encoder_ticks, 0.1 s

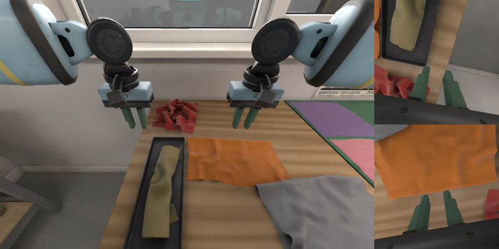R joints 150 35 -100 99 110 -90 63, 530 -160 895, 0 1 -100, 2 100 1, 24. L joints 152 32 -102 97 111 -89 62, 531 144 895, 0 0 -100, 1 100 0, 24. Torso joints 242. Base. Head 0 42. Camera 247 0 1148, 74 0 -67, 0 -100 0
3759,2448,908,3169,3294,1022,2766,24,3774,2412,885,3152,3310,1035,2754,24,242,0,0,2048,2047,2526

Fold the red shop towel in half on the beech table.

3748,2419,910,3140,3291,1025,2766,21,3763,2401,884,3123,3303,1035,2736,21,242,0,0,2048,2047,2526
